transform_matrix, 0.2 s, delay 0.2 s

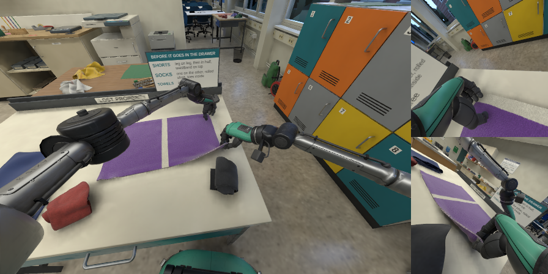R 523 -23 820, 15 35 -93, 55 75 37, 0, tips 18 37 125, 21 51 126, 5 46 125, -13 46 122, -28 49 110. L 729 53 797, 1 0 -100, -87 49 -1, 32, tips 15 -23 124, 21 -71 125, 4 -69 125, -12 -71 121, -28 -71 109. Base. Head 6 36. Camera 171 9 1232, 68 8 -73, 10 -100 -2
right matrix: -0.820 0.551 0.153 0.523 0.567 0.748 0.345 -0.023 0.076 0.370 -0.926 0.820; gripper: 0.000; thumb: 0.018 0.037 0.125; index: 0.021 0.051 0.126; middle: 0.005 0.046 0.125; ring: -0.013 0.046 0.122; little: -0.028 0.049 0.110
left matrix: -0.489 -0.872 0.008 0.729 -0.872 0.489 0.003 0.053 -0.006 -0.005 -1.000 0.797; gripper: 0.032; thumb: 0.015 -0.023 0.124; index: 0.021 -0.071 0.125; middle: 0.004 -0.069 0.125; ring: -0.012 -0.071 0.121; little: -0.028 -0.071 0.109
base: 0.000 0.000 0.000
head: 0.099 0.620

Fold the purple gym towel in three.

right matrix: -0.820 0.551 0.152 0.523 0.567 0.748 0.345 -0.023 0.076 0.369 -0.926 0.819; thumb: 0.020 0.075 0.104; index: 0.019 0.028 0.115; middle: 0.005 0.036 0.119
left matrix: -0.489 -0.872 0.005 0.729 -0.872 0.489 0.004 0.053 -0.006 -0.003 -1.000 0.793; gripper: 0.019; thumb: 0.015 -0.030 0.125; index: 0.021 -0.064 0.125; middle: 0.004 -0.061 0.125; ring: -0.012 -0.065 0.121; little: -0.028 -0.062 0.109
head: 0.097 0.621
